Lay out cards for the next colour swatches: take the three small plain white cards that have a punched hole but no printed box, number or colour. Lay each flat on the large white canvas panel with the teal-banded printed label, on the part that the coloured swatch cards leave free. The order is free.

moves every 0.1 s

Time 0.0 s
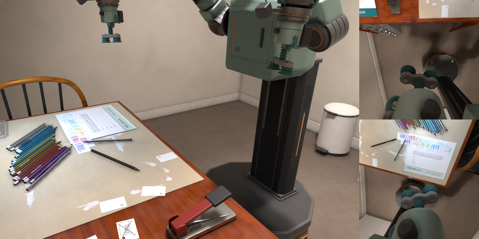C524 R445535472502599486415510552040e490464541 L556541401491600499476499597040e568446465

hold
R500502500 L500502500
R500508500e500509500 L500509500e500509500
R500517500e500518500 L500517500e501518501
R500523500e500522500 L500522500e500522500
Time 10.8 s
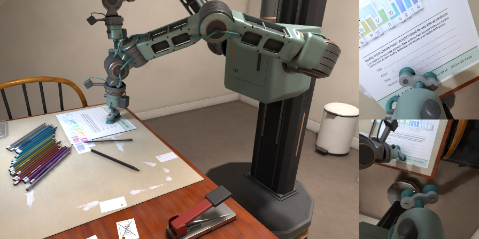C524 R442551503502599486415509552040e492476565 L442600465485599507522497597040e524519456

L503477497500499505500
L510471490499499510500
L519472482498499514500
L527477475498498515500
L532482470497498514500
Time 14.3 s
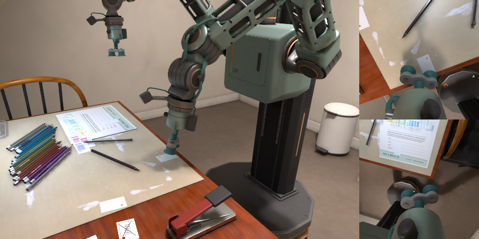C524 R442551503502599486415509552040e492476565 L495591401482598490515513598040e561490416

L495512498508500486500
L497513498505500491500
L498513499502500496460
L499511500
L500508500
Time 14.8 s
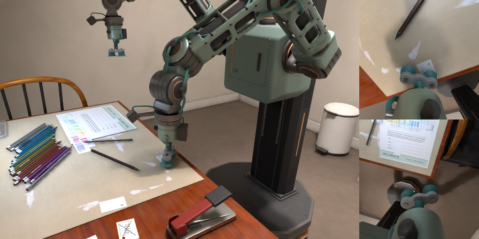C524 R442551503502599486415509552040e492476565 L492598400500600499516501599040e552498416

hold
L500501500
hold
hold
hold
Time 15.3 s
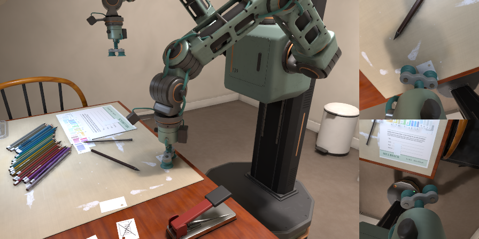C524 R442551503502599486415509552040e492476565 L492600400500600500516500599000e552499416

hold
L500492500498500504500
L500484500495500508500
L500479501493500511500
L498478503492500514500
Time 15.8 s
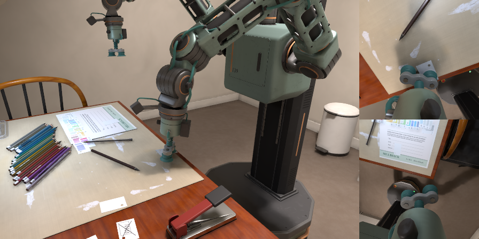C524 R442551503502599486415509552040e492476565 L492594400489599493515508598000e558493416

L494479507492500516500
L491481510493500517500
L487482514494500517500
L484484518494500517500
L481487520495500517500
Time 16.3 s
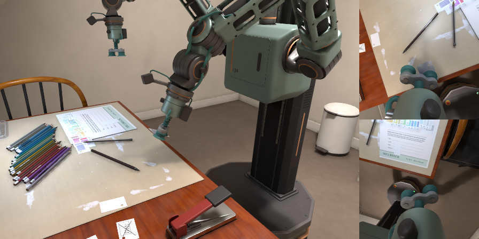C524 R442551503502599486415509552040e492476565 L486584406459589481510525596000e566486417

L480489521496501517500e498496506
L478491523497501518500e495499506
L476493526499501517500e490503505
L471496530502502512500e483506507
L466499532504502506500e478508512
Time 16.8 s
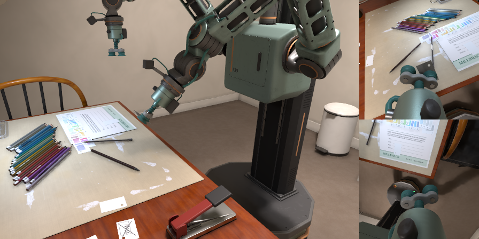C524 R442551503502599486415509552040e492476565 L473580420434573481504529596000e562486420

L467503531506502497500
L471506529507501489500
L474507525507501485500
L477509522505500483500
L479511521504500482500
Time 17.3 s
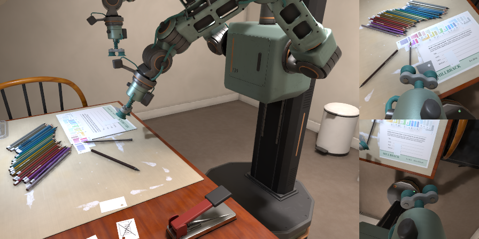C524 R442551503502599486415509552040e492476565 L457583436450586491510516598000e547493431

L481512519504500483500
L484514516503500483500
L488516512502499483500
L492518508501499483500
L495519505501499483500
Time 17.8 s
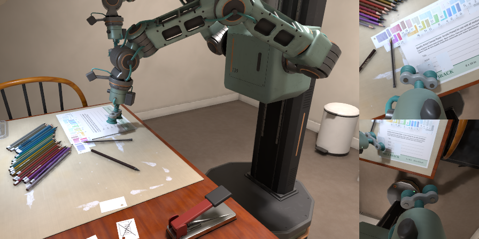C524 R442551503502599486415509552040e492476565 L449591444482598496513507599000e531508446

L498518502501499485500
L500516501500500488500
L500512500
L500508500499500498500
L501506500
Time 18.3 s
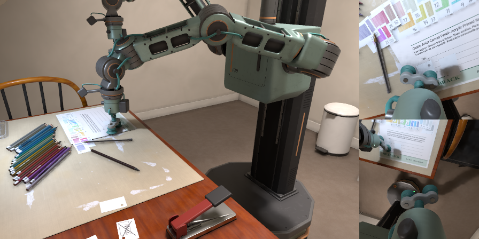C524 R442551503502599486415509552040e492476565 L448599444500600496514504599000e524521454

L500504500500500500500
hold
L500503500500500500530
hold
hold
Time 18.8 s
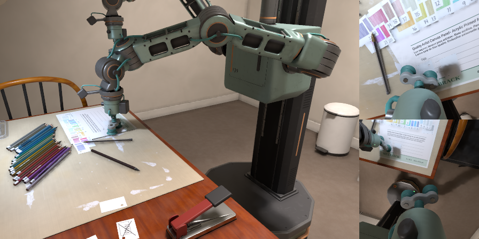C524 R442551503502599486415509552040e492476565 L448599444500600498514502599040e524522453

hold
hold
hold
hold
L501488500499501502500
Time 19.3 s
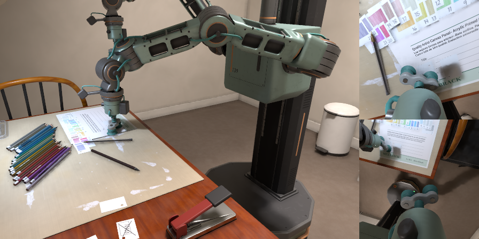C524 R442551503502599486415509552040e492476565 L449599445500600497514503599040e524522454

L501477498499503504500
L503474493498507508500
L505478490497510512500
L507480483496511514500
L509483476495511513500
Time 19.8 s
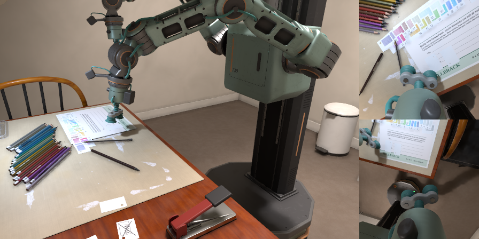C524 R442551503502599486415510551040e492476565 L451587438479598493528513595040e532505445

L510486470493510512500e524472479
L511488465492510512500e523476481
L512490463491510511500
L513493462490509510500
L512494461489508510500
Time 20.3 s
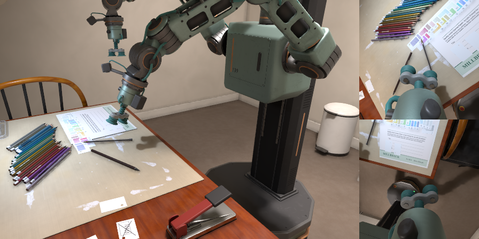C524 R442551503502599486415509551040e492476565 L457582418456588483540536585040e545493434

L511495462488508510500
L511497462487508509500
L511498462486507508500
L512499461486506506500
L512500460485506505500
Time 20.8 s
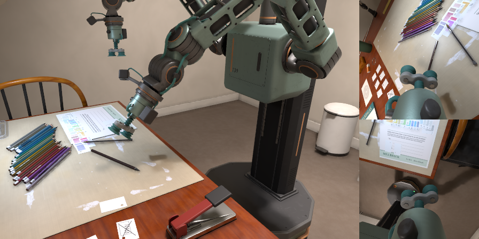C524 R442551503502599486415509552040e492476565 L464580397440575470543561566040e553490425

L512501459485506503500
L513502457485505502500
L513502457485505500500
L513503457485505497500e500506493
L512503460487505494500
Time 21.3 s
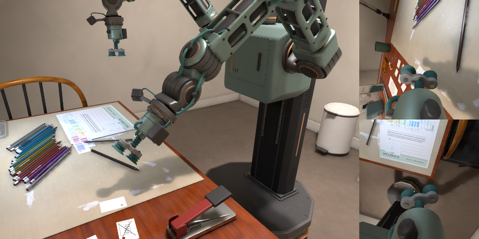C524 R442551503502599486415509552040e492476565 L470582373437565457550576541040e555493419

L511502465489505493500
L509503476491504494500
L505504486494503496500
L502503494497502498500
L501502498
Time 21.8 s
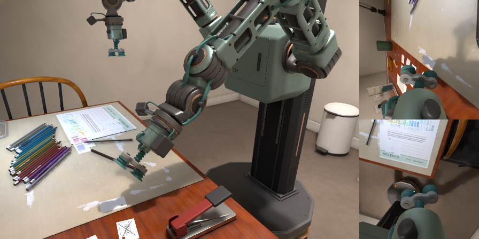C524 R442551503502599486415509552040e492476565 L473583363439564454558576528040e554495417

hold
L500500500
L500500500
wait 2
L500501500503500496500
L499502500506500493500
L498504499508500490500
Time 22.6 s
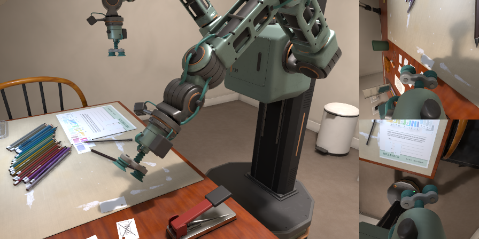C524 R442551503502599486415509552040e492476565 L473584363442569457562572532040e554496417

L497505498510500487500
L497506498511500486500
L498506499511500486500
L498508499510500486500
L498508499510500486500
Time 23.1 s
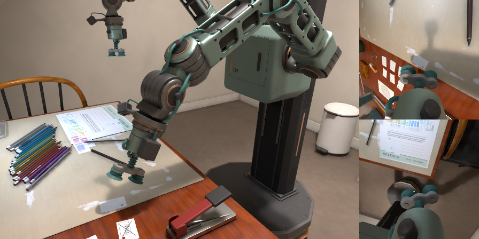C524 R442551503502599486415509552040e492476565 L472587362463589472578546543040e549503416

L498509499511500486500
L498510498511500486500
L498512498511500486500
L499513499510500487500
L499516499509500489500
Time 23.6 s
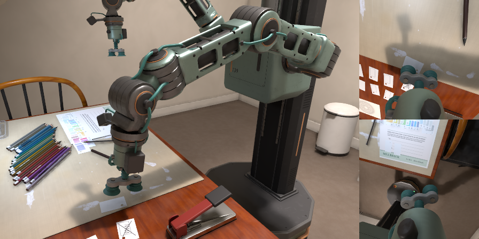C524 R442551503502599486415509552040e492476565 L471593361489599491586514549040e540523414

L499519499507499491500
L499518499504499495500
L499515499501500499460
L500510499
L501507500
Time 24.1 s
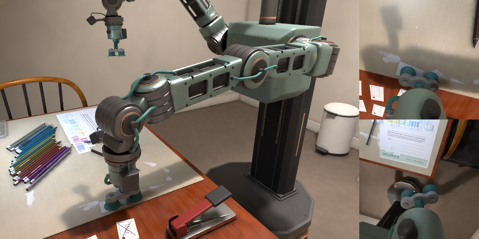C524 R442551503502599486415509552040e492476565 L470601361497600498586503550040e537542412

L500506500
hold
hold
hold
hold
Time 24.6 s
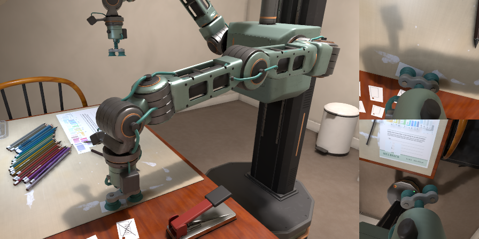C524 R442551503502599486415509551040e492476565 L470602361497600498586503550000e537542412

L499497499498500504500
L499490500496500508500
L499484503493499512500
L497481509491498514500
L495482517491499515500
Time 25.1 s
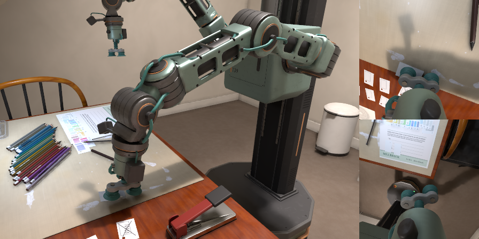C524 R442551503502599486415509552040e492476565 L469596363480597488583523550000e542519413

L492485525492499516500
L490488533493499516500e511463514
L488490540493499516500
L487491544495499516500
L486492545496500515500
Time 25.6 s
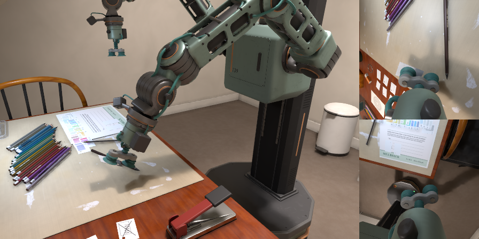C524 R442551503502599486415509552040e492476565 L464590382452584475570554547000e548500420

L486494545497500515500
L485495547498500515500
L485495549500501514500
L485496549502502512500
L486498550504502509500
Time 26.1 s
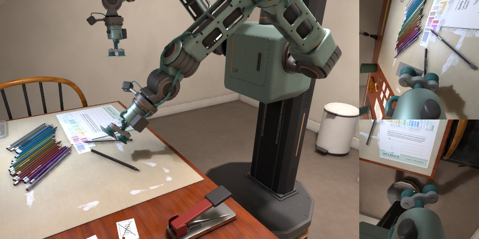C524 R442551503502599486415509551040e492476565 L456587408431568474553572545000e546495428

L486499550506502505500
L486498551509502500500e491498519
L487498551511502496500
L489499549511503493500
L489501547511503490500
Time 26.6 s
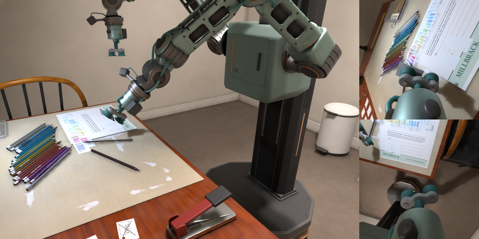C524 R442551503502599486415509552040e492476565 L449587437431572488556563554000e541495438

L489502546512503488500
L489502546512502488500
L489503545511502488500
L490505544510502486500
L491507540510502485500
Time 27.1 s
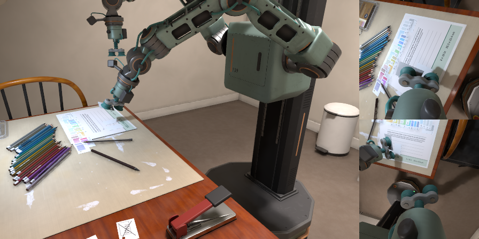C524 R442551503502599486415509552040e492476565 L443588460448585505569538562000e534501446

L492510535510502485500
L494513526509501485500
L496515517508501484500
L498516508508501485500
L500515502507501488500
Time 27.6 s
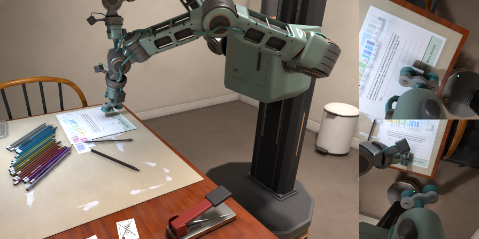C524 R442551503502599486415509552040e492476565 L440595475478595522577503564000e525517453

L501512500
L501509500501500498500
L500506500
L500504500
hold
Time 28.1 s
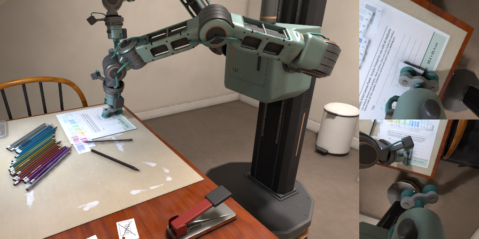C524 R442551503502599486415509552040e492476565 L440599475483596525577497564000e524522454

L500503500500500500530
hold
hold
hold
hold
